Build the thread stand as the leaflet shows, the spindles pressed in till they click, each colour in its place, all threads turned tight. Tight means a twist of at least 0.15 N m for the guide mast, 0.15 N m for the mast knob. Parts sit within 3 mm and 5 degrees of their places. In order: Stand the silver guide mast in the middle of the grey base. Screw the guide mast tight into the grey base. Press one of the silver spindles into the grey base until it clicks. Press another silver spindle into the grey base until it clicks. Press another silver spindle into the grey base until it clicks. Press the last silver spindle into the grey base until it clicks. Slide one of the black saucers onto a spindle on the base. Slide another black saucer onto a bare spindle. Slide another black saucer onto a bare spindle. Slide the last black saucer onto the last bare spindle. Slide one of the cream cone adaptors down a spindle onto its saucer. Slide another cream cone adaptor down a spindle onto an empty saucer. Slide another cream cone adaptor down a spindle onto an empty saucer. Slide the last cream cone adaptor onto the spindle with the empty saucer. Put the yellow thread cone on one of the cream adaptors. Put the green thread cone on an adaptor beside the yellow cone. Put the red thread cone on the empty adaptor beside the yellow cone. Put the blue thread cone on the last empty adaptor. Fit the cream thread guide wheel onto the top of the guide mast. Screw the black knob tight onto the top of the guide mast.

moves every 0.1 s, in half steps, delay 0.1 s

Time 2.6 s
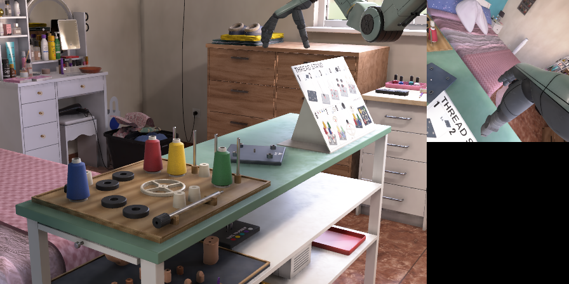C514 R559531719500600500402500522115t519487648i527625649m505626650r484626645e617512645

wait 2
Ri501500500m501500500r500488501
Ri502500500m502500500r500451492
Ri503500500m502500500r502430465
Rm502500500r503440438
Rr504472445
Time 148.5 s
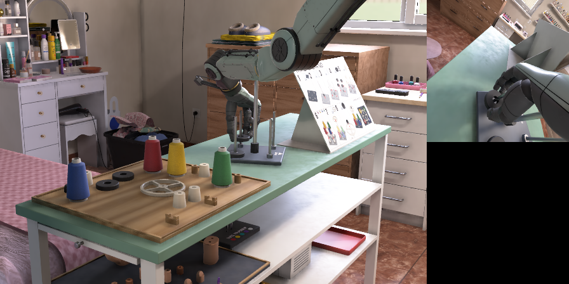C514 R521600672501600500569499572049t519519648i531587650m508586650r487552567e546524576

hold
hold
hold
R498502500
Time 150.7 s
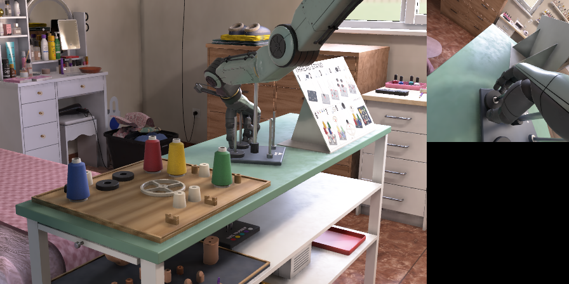C514 R520605672501600500569499572056t519515649i531591650m508590650r487552568e545522577

Rt500495500r500497508
Rt500498500r500498507
R500494500t500501500r500499505
R500472500
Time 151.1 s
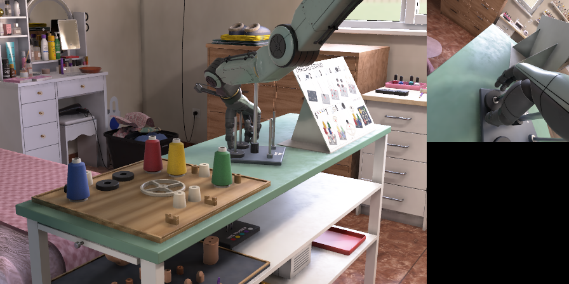C514 R520605672501600500569499572072t519510649i531600650m508601650r487548577e546523577

R498448500500500498500r500500502
R496426502500496496500
R492414504498490492500
R484406510498484492500
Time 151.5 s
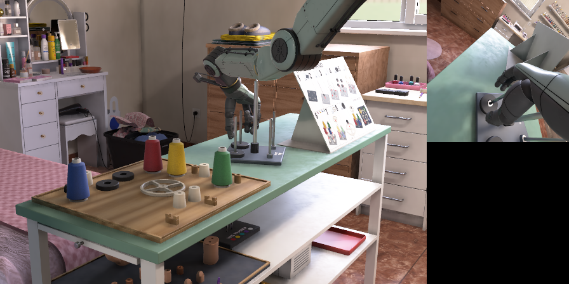C514 R520592673503600500567498574071t519511649i531600650m508601650r487548579e546525575

R474404514498476492500
R466418508496470494500
R460438499496466496500
R456458485494464496500
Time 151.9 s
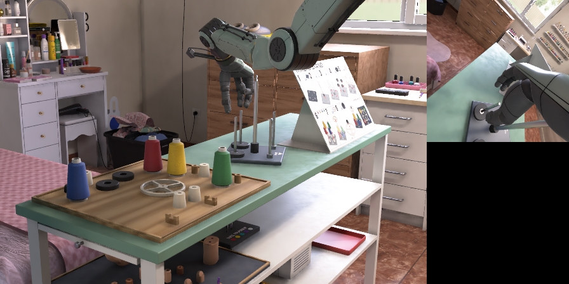C514 R514572675508600499551497586071t519511649i531601650m508601650r487548579e544524575

R454474477494464498500
R454484473494464498500
R454490469492464500500
R452496467492464500500
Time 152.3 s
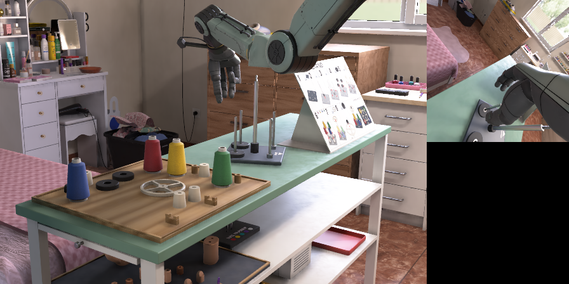C514 R503567669510599497525500597071t519511649i531601650m508601650r487548579e543526571

R454500465492464500500
R453500463492464500500
R453502461494464502500
R453504459494466502500
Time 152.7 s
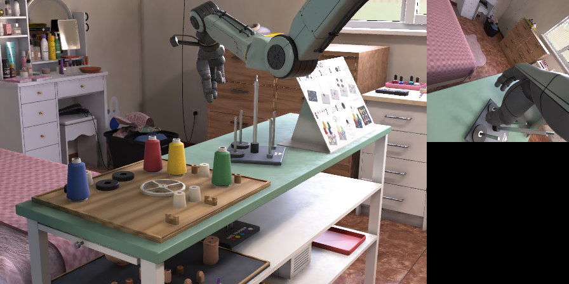C514 R493567661512599495497505600071t519511649i531601650m508601650r487548579e543529567

R453504459494466502500
R453504459494464502500
R453506457494464502500
R453506457494464502500
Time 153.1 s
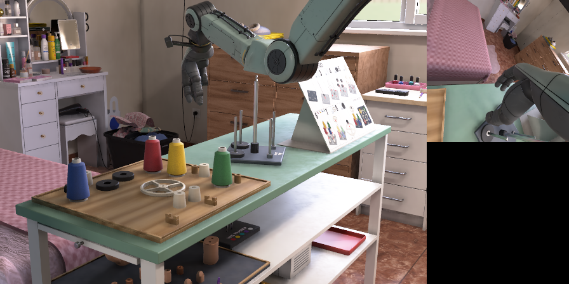C514 R482568651513599494469509595071t519511649i531601650m508601650r487548579e542531564

R455506457494464502500
R455506457494464502500
R455506455494464502500
R455506455496464502500
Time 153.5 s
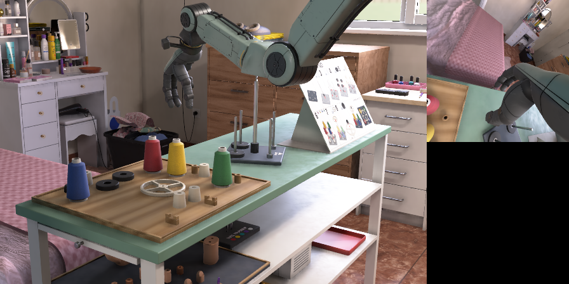C514 R471569640514599494441513580071t519511649i531601650m508601650r487548579e541531561

R457506455496464504500
R457506453496464504500
R457506453496464504500
R457506453496464504500
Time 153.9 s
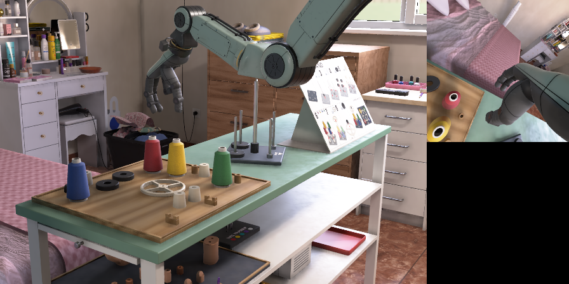C514 R462570631513599496423513562071t519511649i531601650m508601650r487548579e539532559

R459506453496464504500
R459506451496464506500
R459504451498464506500
R461504453498466506500
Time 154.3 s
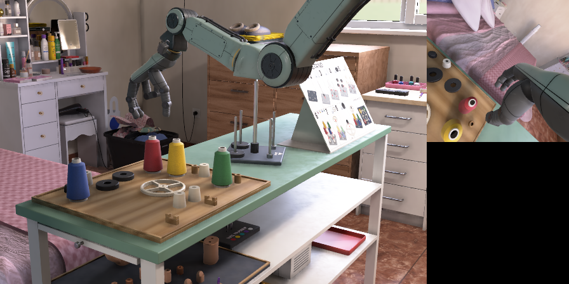C514 R452572619511599498407511534071t519511649i531601650m508601650r487548579e537531558

R461506451498466506500
R461508451498464506500
R463508450498464506500
R463508448496464506500
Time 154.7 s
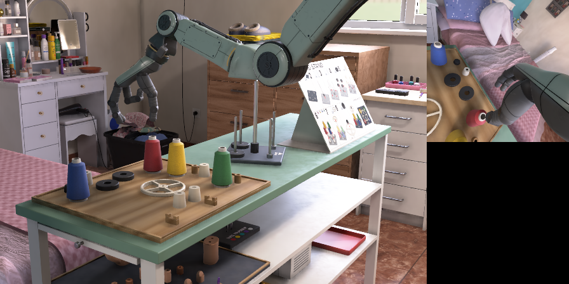C514 R444573609508600499401508510071t519511649i531601650m508601650r487548579e534530557

R463510446498464506500
R465512448498464508500
R467514446498464508500
R469518446498466508500
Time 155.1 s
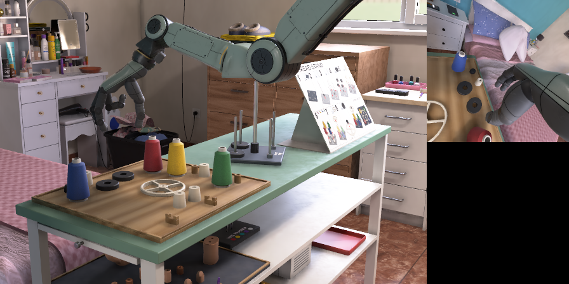C514 R436576597503600500402503482071t519511649i531601650m508601650r487548579e530528556

R471524444498468506500
R477528448500472506500
R485532458500476504500
R494536470498486502500
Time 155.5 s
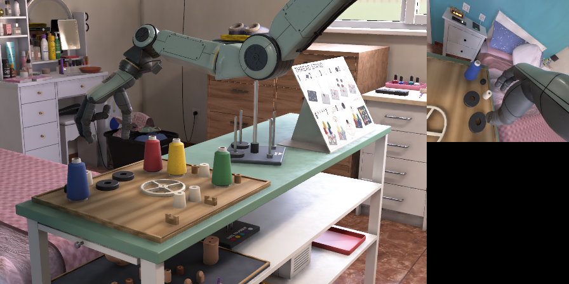C514 R430582585499600500409499459071t519511649i531601650m508601650r487548579e527526554

R500532482498494502500
R504520492
hold
hold
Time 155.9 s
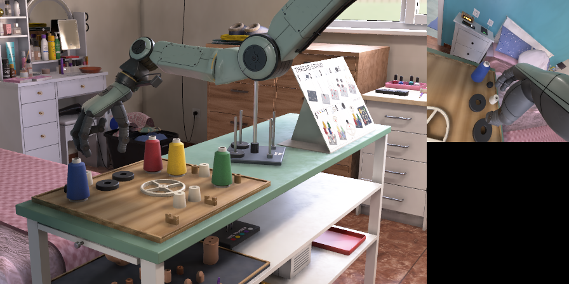C514 R429587582498600499411498454071t519511649i531601650m508601650r487548579e527527553

R504518486
R510538474
R512550472
R510554478
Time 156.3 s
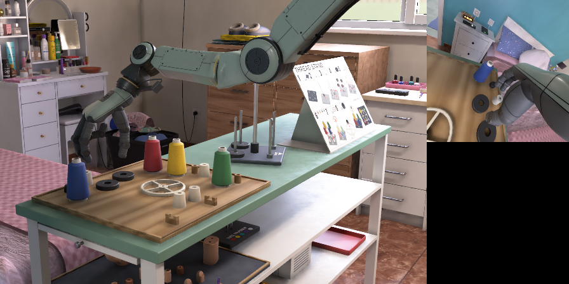C514 R431593578498600499411498455071t519511649i531601650m508601650r487548579e529530550

R506552488
R502546498
R500534502
R502526500
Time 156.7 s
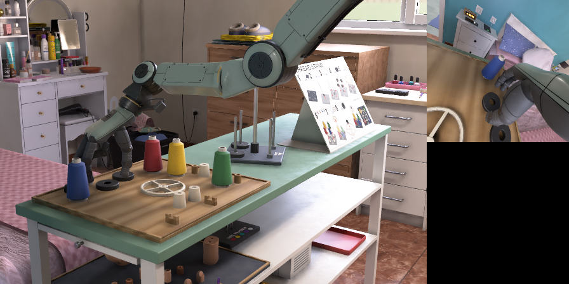C514 R432604576498600499411498455071t519511649i531601650m508601650r487548579e528529550

R502512500
R500502500
hold
hold
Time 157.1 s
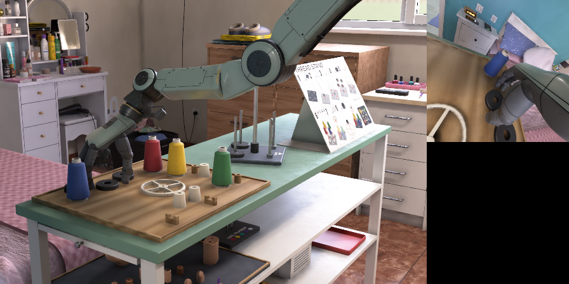C514 R432606576498600499411498455071t519511649i531601650m508601650r487548579e528529550

R500502500t500503500i500496500m500496500
R500504500t500505500i500495500m500495500
Ri500495500m500494500
R500502500t500505500i500495500m500494500
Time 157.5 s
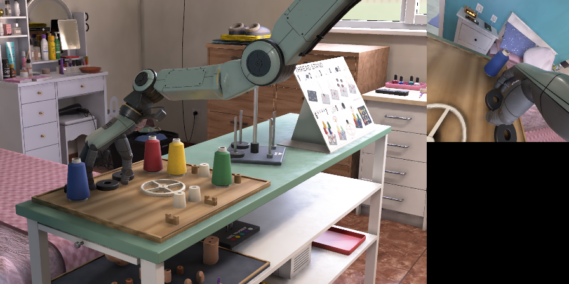C514 R432607576498600499411498455063t519514649i531596650m508596650r487548579e528529550

Rt500504500i500495500m500494500
Rt500504500i500495500m500494500
Rt500504500i500495500m500494500
Rt500505500i500495500m500494500
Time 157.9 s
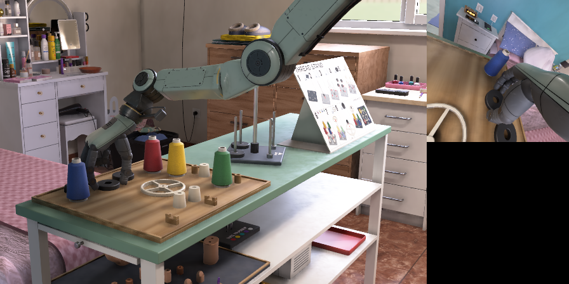C514 R432607576498600499411498455054t519516649i531590650m508589650r487548579e528529550

Rt500505500i500495500m500494500
Rt500501500i500495500m500499499
Ri500495500
Rt500502500i500499500m500497499
Rt500507499i499498499m500495499
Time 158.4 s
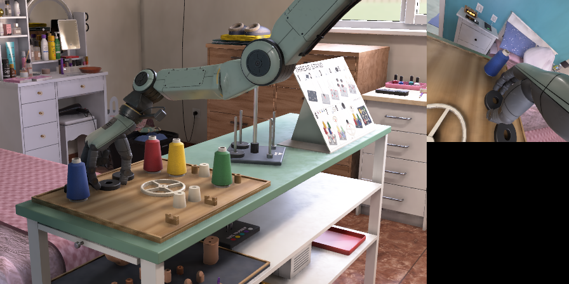C514 R432607576498600499411498455050t519516649i531585650m508586650r487548579e528529550

R500502500t501511499i499497499m500494499r500500497
Rt501514499i499495499m500494499r500500496
Rt501513499
R500498500m500494498r500500497
R500480500r500500497
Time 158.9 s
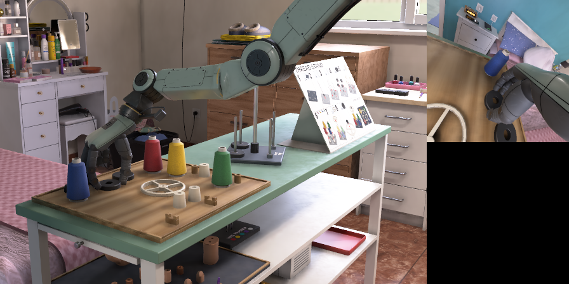C514 R432606576498600499411498455049t519517649i531585650m508585650r487548575e528529550

R502460502500502500500r500500497
R510444508500506498500r500501497
R522438518498514498500r500501497
R536436528496522496500
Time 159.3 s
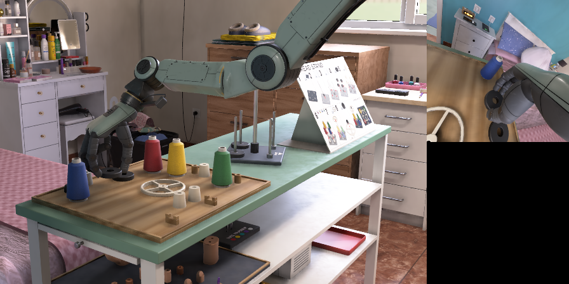C514 R435593579499600499408498462049t520517649i531584650m508585650r487549571e533533549

R548440533496530492500r500501497
R557444537498534492500
R561450537500536492500
R563454537500536492500t500512499m500494499r500502499
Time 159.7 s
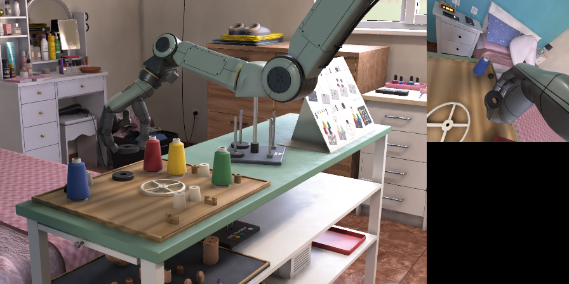C514 R446582586503600497401502484049t520517649i531584650m508585650r487550568e542539546

R561458537500536492500
R561464537500536492500
R560466535500536492500
R562470535500536492500
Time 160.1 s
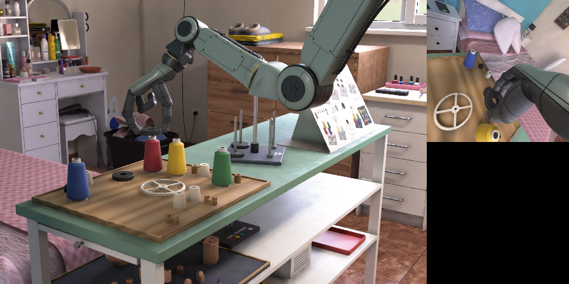C514 R460574594506600496401507512049t519517649i531585650m508585650r487552568e549543545

R562474533500536492500
R562478533500538494500
R562482533502538494500
R562486533502536494500
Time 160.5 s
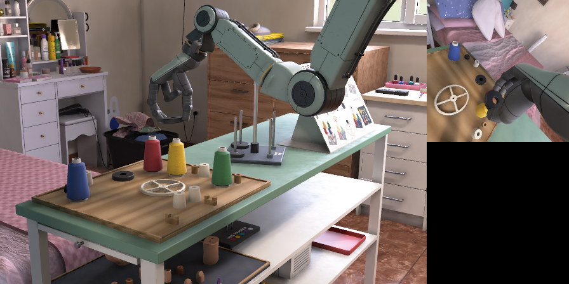C514 R476568602509599494410510543049t519517649i531585650m508585650r487552568e555545543

R560488531500536494500
R560490531500538494500
R560490531502538496500
R560490531504536496500
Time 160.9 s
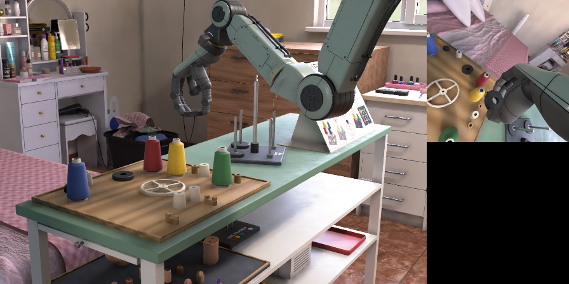C514 R488566608509599492424512564049t519517649i531585650m508585650r487552568e560547542

R560490531504536496500
R560492531502536498500
R560494529502536498500
R560494529504538498500
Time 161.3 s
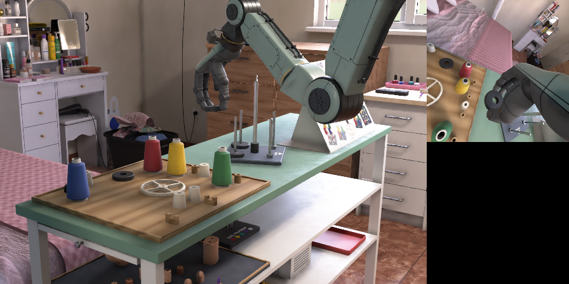C514 R502564615507599491445511583049t519517649i531585650m508585650r487552568e564548540

R558494529504538498500
R558494527504536498500
R558494527504536500500
R556496529506536500500
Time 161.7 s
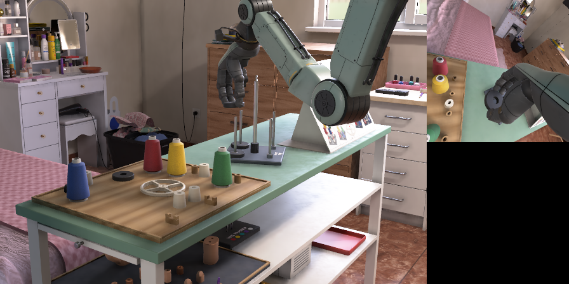C514 R516562622504600493474508596049t519517649i531585650m508585650r487552568e567549539

R556496529506536500500
R554496527506536500500
R554498527506536500500
R552502529508536500500
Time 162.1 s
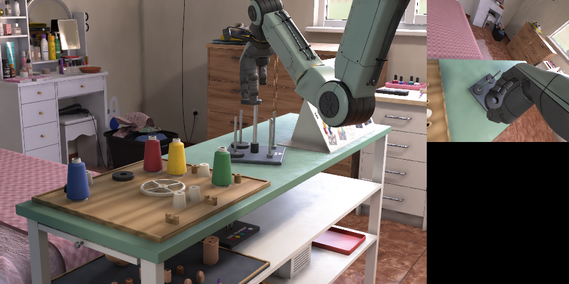C514 R527561627502600496499504600049t519517649i531585650m508585650r487552568e569550539

R552504533508536500500
R549508539506536500500
R543514543506534500500
R529528542506528500500
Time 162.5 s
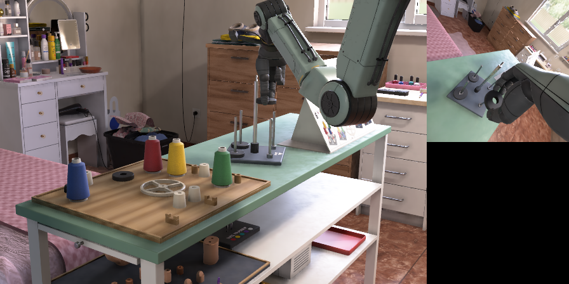C514 R538563636500600500526500597049t519517649i531585650m508585650r487552568e570549540

R515536538504520500500
R506538524502510500500
R500536508
R498524498
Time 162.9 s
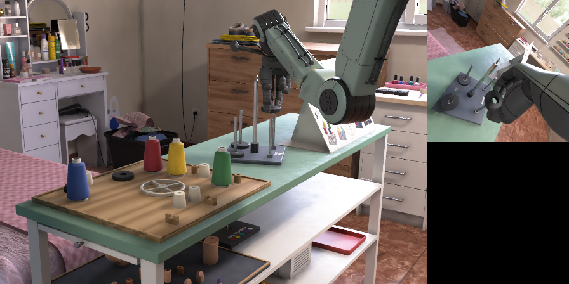C514 R540572642500600502535498594049t519517649i531585650m508585650r487552568e570549541

hold
R500500500
hold
hold
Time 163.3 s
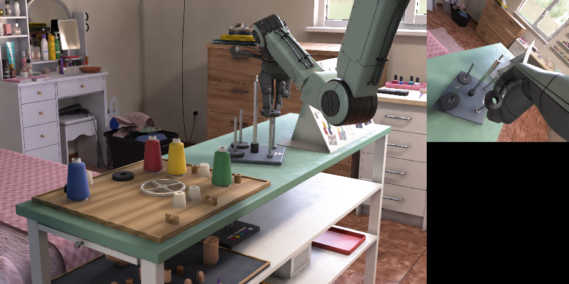C514 R540573642500600502535498594049t519517649i531585650m508585650r487552568e571550540

R500502500500500498500
R500504502
R502504502500500498500
R502506502498500498500
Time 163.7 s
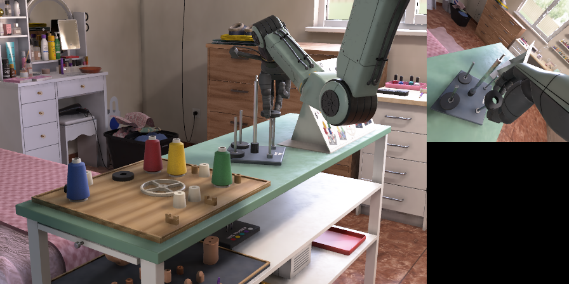C514 R540573642502600502535498594049t519517649i531585650m508585650r487552568e570549541

R502516502
R500530502
R500546500
R500558500
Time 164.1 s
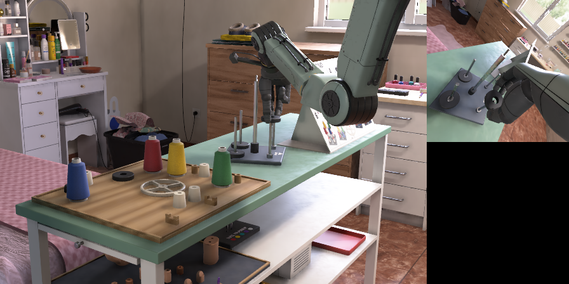C514 R540580642502600501535499594049t519517649i531585650m508585650r487552568e571550540

R500564498
R500564500
R500558500
R500550498
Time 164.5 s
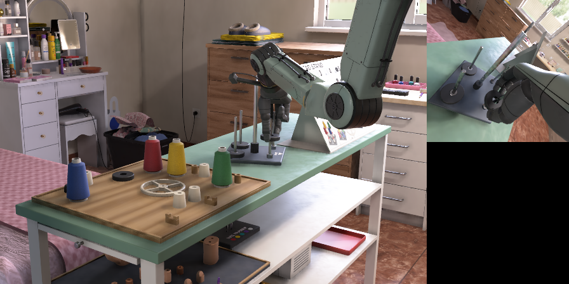C514 R540594642502600501535499594049t519517649i531585650m508585650r487552568e573551537

R500538498
R500528500
R500516500
hold
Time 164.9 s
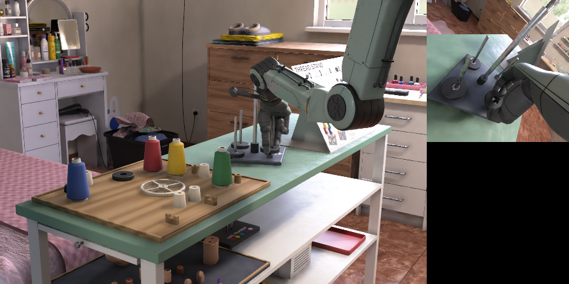C514 R540601642502600501535498594049t519517649i531585650m508585650r487552568e573551536

R500500500
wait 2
R500502500
R500504498
R500506498
R500506500
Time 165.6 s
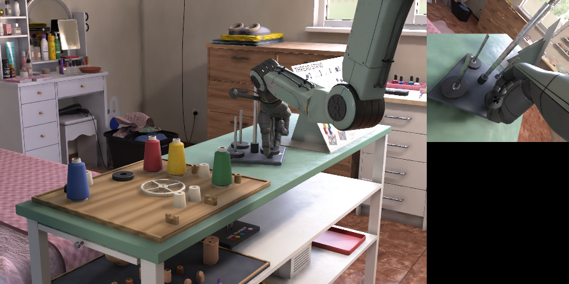C514 R541602642502600501535498594049t519517649i531585650m508585650r487552568e573551536

R500508500
R500508500
hold
hold
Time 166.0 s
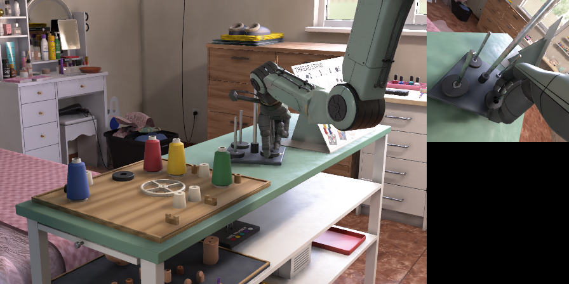C514 R541603642502600501535498594049t519517649i531585650m508585650r487552568e573551535

hold
R500506500t500507499i500497499m500497499
R500512500t500501500i500499500m500499500
Rt500499500i500501500m500501500
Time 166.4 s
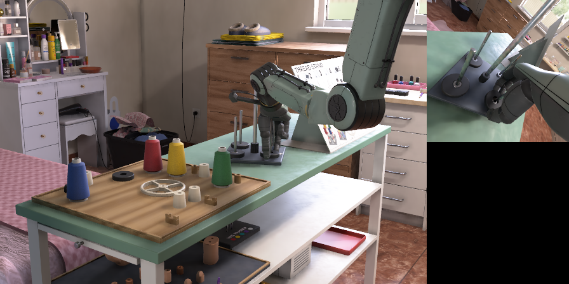C514 R541605642502600501535498594050t519516649i531585650m508586651r487552568e573551535

hold
Rt500499500i500501500m500501500
Ri500501500m500501500
Rt500496500i500505500m500505500
Rt500494500i500511500m500511500r500498505
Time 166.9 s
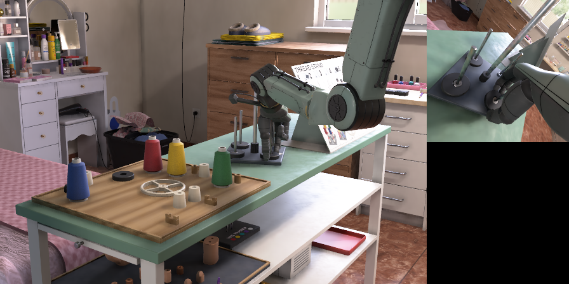C514 R541605642502600501535498594053t519515649i531587650m508587651r487552568e573551535

Rt500492500i500514500m500513499r500499506
Rt500496500r500499506
Rt500499500r500499506
R500496500t500502500r500498505
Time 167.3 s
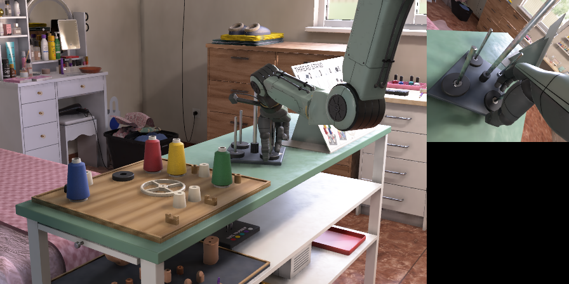C514 R541605642502600501535498594074t519508649i531601650m508601650r487550574e573551535

R500474500t500503500r500498505
R506450498
R526438490500500498500
R544436477500498494500
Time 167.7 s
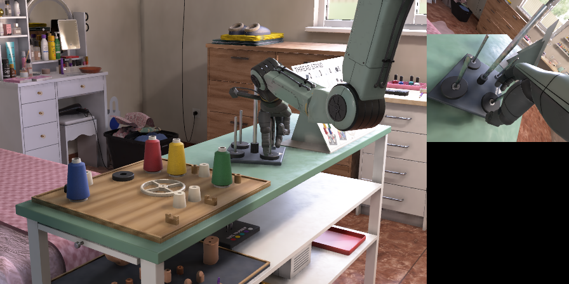C514 R542597642502600501535498594072t519510649i531601650m508601650r487548580e574551534

R549434457498494494500
R545434439496488494500
R523440428494478494500
R499448424492470496500
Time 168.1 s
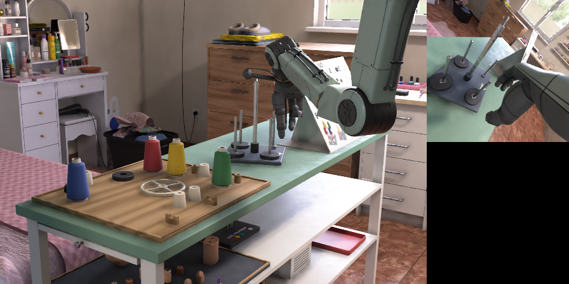C514 R552582631506600501528498596072t519511649i531601650m508601650r487548580e579553525

R473460434492466496500
R453472451492466498500
R440482467492464500500
R432490475492462500500
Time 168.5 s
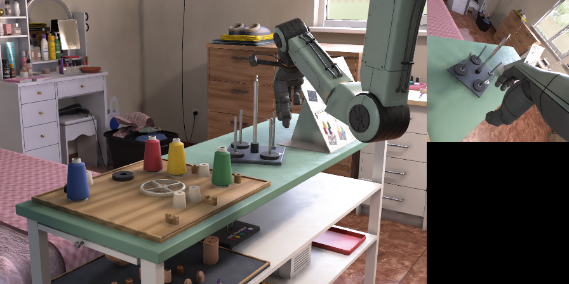C514 R545574618508600498502502600072t519511649i531601650m508601650r487548580e581554521

R426492481494464502500
R422494485494464502500
R422496487494462502500
R420498489496464504500
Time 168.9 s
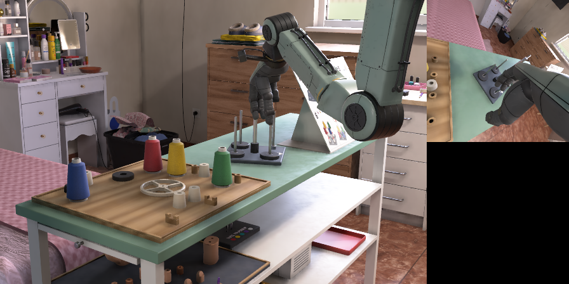C514 R526572613509600496471506595072t519511649i531601650m508601650r487548580e577553525

R418498491496464504500
R418498491496462504500
R418500491496462504500
R416500491498464504500
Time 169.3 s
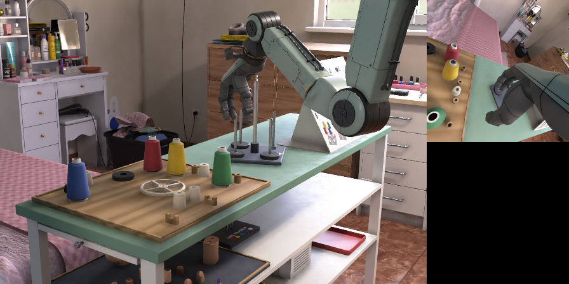C514 R510572611508600496448508585072t519511649i531601650m508601650r487548580e571552531

R416498491498464504500
R416500491498464506500
R416500491498464506500
R418500491498464506500
